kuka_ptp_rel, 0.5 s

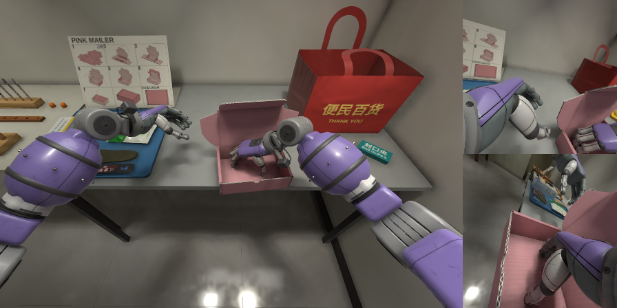R joints 69 27 -44 86 64 -67 -33, 542 -55 776, 1 1 -100, 39 92 1, 84, tips 15 -5 124, 21 97 125, 4 93 124, -12 97 121. L joints 60 41 -26 97 67 -50 41, 598 139 903, 6 -75 -66, -100 -6 -2, 45, tips 15 -17 124, 21 -77 125, 4 -76 125, -13 -77 122. Torso joints 389. Base. Head 0 49. Camera 175 0 1266, 66 0 -75, 0 -100 0

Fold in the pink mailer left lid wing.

R: GRIP(87.2)
R: SET_thumb({thumb_x 0.3, thumb_y 2.1, thumb_z 0.8})
R: SET_middle({middle_x -0.3, middle_y 3.8, middle_z 0.4})
L: PTP_REL {A1 4.29, A2 -4.46, A3 -1.17, A4 -7.28, A5 -1.93, A6 0.05, A7 0.86}
L: GRIP(45.3)
